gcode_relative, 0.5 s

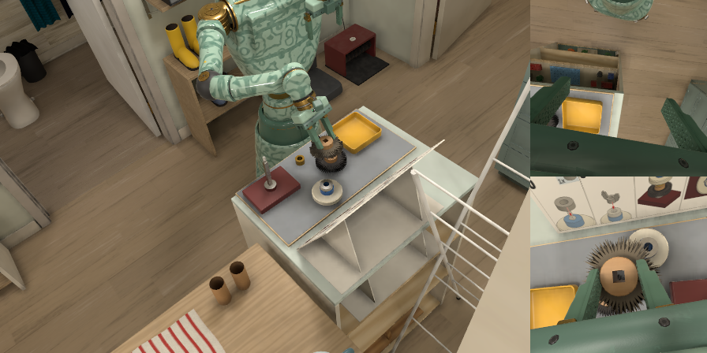R 652 -209 1085, 50 9 -86, 18 -98 0, 42. L 310 48 1187, 0 0 -100, 0 100 0, 110. Base. Camera 1481 -746 2113, -61 24 -76, 52 84 -15

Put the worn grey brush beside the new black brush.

T1 G91 G1 X36.5 Y94.3 Z-60.6 A0.0 B0.0 C0.0 S31.9
